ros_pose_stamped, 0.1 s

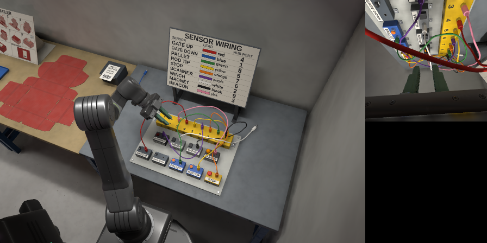R 502 7 1040, -3 -69 -73, 100 -5 0, 23. Base. Camera -119 -367 2116, 49 24 -84, 34 -94 -6
pose: {position: {x: 0.5020, y: 0.0073, z: 1.0400}, orientation: {x: 0.674, y: 0.639, z: -0.268, w: 0.256}}
gripper: {position: 0.0234}
base: {forward: 0.0000, left: 0.0000, turn_left: 0.000}

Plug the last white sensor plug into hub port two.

pose: {position: {x: 0.5071, y: -0.0036, z: 1.0987}, orientation: {x: 0.710, y: 0.615, z: -0.251, w: 0.234}}
gripper: {position: 0.0294}
